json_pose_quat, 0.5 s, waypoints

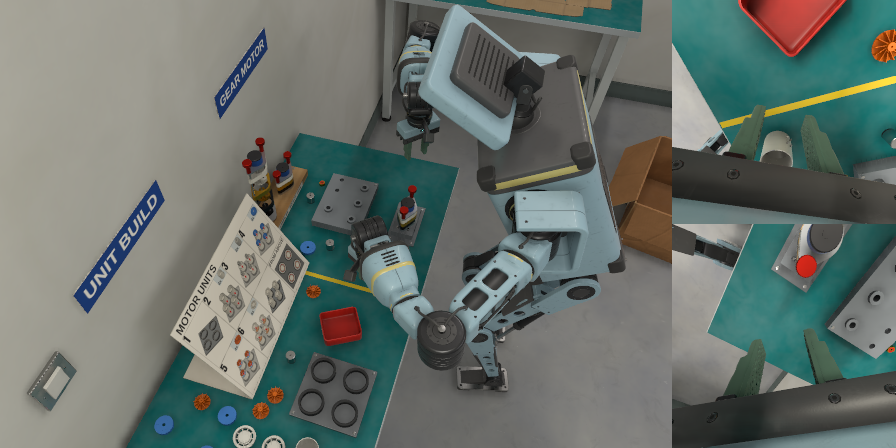R 337 -131 191, 0 0 -100, 84 55 0, 43. L 433 259 102, 0 0 -100, 75 -66 0, 40. Base. Camera 364 1060 1395, 11 -60 -79, -99 -13 -4
{"right": {"position": [0.337, -0.131, 0.191], "rotation": [0.001, -0.476, -0.879, -0.001], "gripper": 0.043}, "left": {"position": [0.433, 0.259, 0.102], "rotation": [0.000, -0.912, -0.411, 0.001], "gripper": 0.040}, "base": [0.000, 0.000, 0.000]}

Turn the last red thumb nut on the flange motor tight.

{"right": {"position": [0.337, -0.136, 0.187], "rotation": [0.000, -0.475, -0.880, 0.003], "gripper": 0.047}}
